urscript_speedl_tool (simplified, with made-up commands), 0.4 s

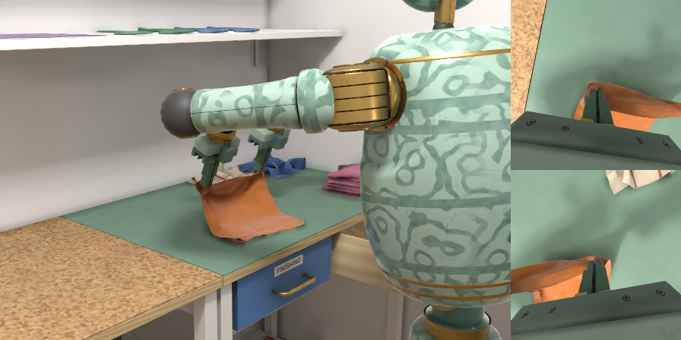R 11 389 1599, -28 93 23, 65 0 76, 2. L -118 389 1446, -28 93 24, 65 0 76, 2. Base. Camera 1312, 0 24 97, 100 0 0

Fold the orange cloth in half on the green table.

right: speedl(in_tool([0.003, 0.000, -0.002, 0.00, 0.01, -0.01]), a=5)
right: rq_move(246)
left: speedl(in_tool([0.000, 0.000, -0.001, 0.00, 0.02, 0.00]), a=5)
left: rq_move(255)
set_base([0.000, 0.000, 0.000])
